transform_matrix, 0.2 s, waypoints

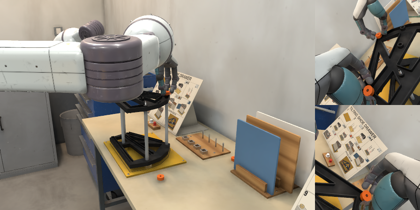R 807 -20 278, -1 -1 -100, 82 57 -1, 27, tips 21 34 153, 34 82 154, 9 82 154. L 676 160 277, -1 -1 -100, -92 40 0, 28, tips 22 -34 154, 34 -82 155, 9 -82 155. Base. Camera 330 -981 547, 40 87 -30, 91 -42 -1
right matrix: -0.567 0.824 -0.006 0.807 0.823 0.567 -0.013 -0.020 -0.007 -0.013 -1.000 0.278; gripper: 0.027; thumb: 0.021 0.034 0.153; index: 0.034 0.082 0.154; middle: 0.009 0.082 0.154
left matrix: -0.399 -0.917 -0.009 0.676 -0.917 0.399 -0.011 0.160 0.013 0.004 -1.000 0.277; gripper: 0.028; thumb: 0.022 -0.034 0.154; index: 0.034 -0.082 0.155; middle: 0.009 -0.082 0.155
base: 0.000 0.000 0.000

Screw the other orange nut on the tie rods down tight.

right matrix: -0.783 0.622 -0.005 0.808 0.622 0.783 -0.003 -0.020 0.002 -0.005 -1.000 0.278; gripper: 0.022; thumb: 0.021 0.038 0.153; index: 0.034 0.079 0.154; middle: 0.009 0.078 0.154
left matrix: -0.113 -0.994 -0.001 0.676 -0.994 0.113 -0.006 0.159 0.006 0.000 -1.000 0.277; gripper: 0.022; thumb: 0.022 -0.039 0.154; index: 0.034 -0.078 0.155; middle: 0.009 -0.078 0.155
